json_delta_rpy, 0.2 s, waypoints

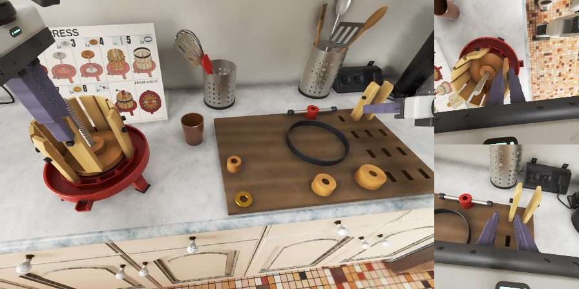R 639 -457 100, 78 12 -62, 15 -99 -1, 34. L 401 260 225, 0 0 -100, -99 -11 0, 11. Base. Head 1 46. Camera 150 1 455, 69 1 -72, 1 -100 0

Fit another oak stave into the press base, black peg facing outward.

{"right": {"position": {"x": 6.1, "y": -13.7, "z": -3.0}, "rotation": {"roll": -0.2, "pitch": -0.1, "yaw": -1.1}}, "left": {"position": {"x": -6.1, "y": 12.9, "z": -1.0}, "rotation": {"roll": 0.0, "pitch": 0.0, "yaw": 0.1}, "grip": 0.00}, "head": {"pan": -0.1, "tilt": -0.1}}
